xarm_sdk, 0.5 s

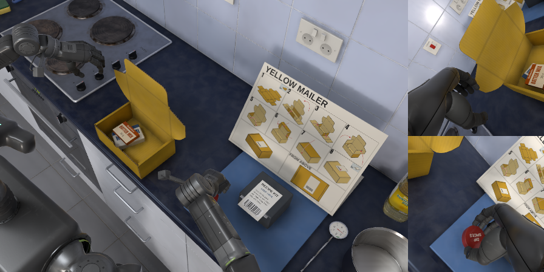R 421 -195 69, 1 0 -100, 98 19 1, 46, tips 16 17 124, 21 77 126, 4 79 125, -12 73 122, -27 74 109. L 466 324 222, 29 2 -96, -73 65 -20, 47, tips 15 -15 125, 21 -78 125, 4 -78 125, -12 -78 121, -27 -81 109. Base. Camera -38 -539 1108, 48 37 -80, 62 -78 1
right.set_servo_cartesian([421.0, -195.5, 69.1, 179.6, -0.2, 100.8])
right.set_gripper_position(403)
right.move_thumb(15.7, 17.5, 124.3)
right.move_index(21.3, 76.7, 125.6)
right.move_middle(3.6, 79.2, 125.2)
right.move_ring(-12.3, 72.7, 121.7)
right.move_little(-27.2, 74.3, 109.2)
left.set_servo_cartesian([465.9, 324.1, 221.8, -167.9, 11.7, -129.2])
left.set_gripper_position(419)
left.move_thumb(14.7, -15.4, 124.7)
left.move_index(20.8, -77.7, 125.4)
left.move_middle(3.8, -77.8, 125.4)
left.move_ring(-12.4, -78.0, 121.3)
left.move_little(-27.3, -80.6, 108.9)
base.move(0.0, 0.0, 0.0)

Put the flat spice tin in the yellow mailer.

right.set_servo_cartesian([420.3, -118.1, 131.1, 179.4, -0.1, 111.0])
right.set_gripper_position(271)
right.move_thumb(16.3, 33.4, 121.5)
right.move_index(20.9, 66.6, 124.2)
right.move_middle(3.8, 72.9, 124.1)
right.move_ring(-12.2, 72.7, 121.6)
right.move_little(-27.3, 74.1, 109.2)
left.set_servo_cartesian([465.3, 324.0, 222.0, -167.9, 11.7, -129.2])
left.set_gripper_position(421)
left.move_thumb(15.0, -15.2, 124.1)
left.move_index(20.8, -77.4, 125.5)
left.move_middle(3.7, -77.3, 125.4)
left.move_ring(-12.4, -77.3, 121.3)
left.move_little(-27.5, -80.2, 109.1)
